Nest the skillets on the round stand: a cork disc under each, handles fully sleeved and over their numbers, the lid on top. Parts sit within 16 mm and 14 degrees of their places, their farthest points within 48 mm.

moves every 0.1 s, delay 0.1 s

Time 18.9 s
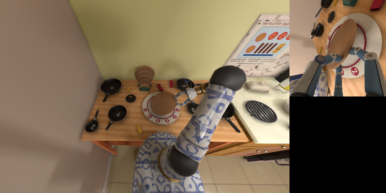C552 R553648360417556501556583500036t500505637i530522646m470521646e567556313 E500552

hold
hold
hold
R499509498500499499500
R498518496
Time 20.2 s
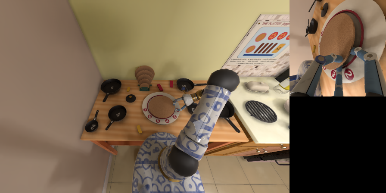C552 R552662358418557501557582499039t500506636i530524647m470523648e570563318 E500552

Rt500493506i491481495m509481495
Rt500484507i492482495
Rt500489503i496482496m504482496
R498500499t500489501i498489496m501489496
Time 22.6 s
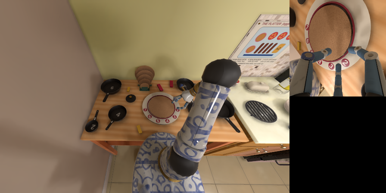C552 R557656358446584501584554499054t500473647i533521647m467521647e555549310 E500552

R503488501
R501496500
hold
hold
Rt500486500i495497500m501499500
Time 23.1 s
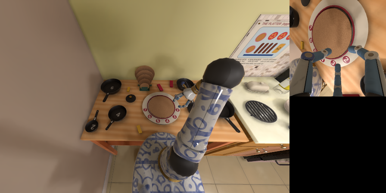C552 R558652358446584501584554499054t500473646i534520647m466520647e554547308 E500552

Rt500478502
Rt500478501
Rt500481500
Rt500488499
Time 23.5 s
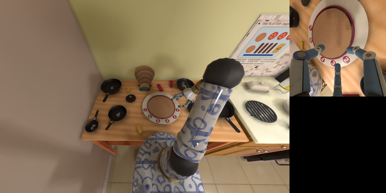C552 R558652358446584501584554499065t500451648i529517647m467519647e554547308 E500552

hold
hold
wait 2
R508499497498503499500
R516499494497507497500
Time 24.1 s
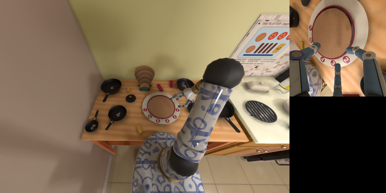C552 R558652358446584501584554499071t500442647i529517647m467519647e554547308 E500552

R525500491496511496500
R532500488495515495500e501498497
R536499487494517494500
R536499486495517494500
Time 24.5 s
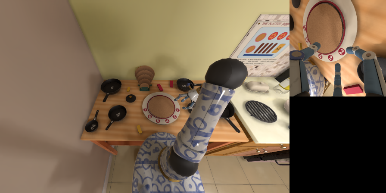C552 R568652354451587504585549482071t500442647i529517647m467519647e555546306 E500552

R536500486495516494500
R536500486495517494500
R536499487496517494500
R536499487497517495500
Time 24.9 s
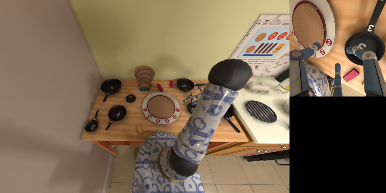C552 R584652348460591509581540457071t500442647i529517647m467519647e557546305 E500552

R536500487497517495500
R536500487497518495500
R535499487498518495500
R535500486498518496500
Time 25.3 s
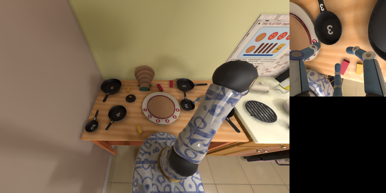C552 R601652342470594514569532435071t500442647i529517647m467519647e560546303 E500552

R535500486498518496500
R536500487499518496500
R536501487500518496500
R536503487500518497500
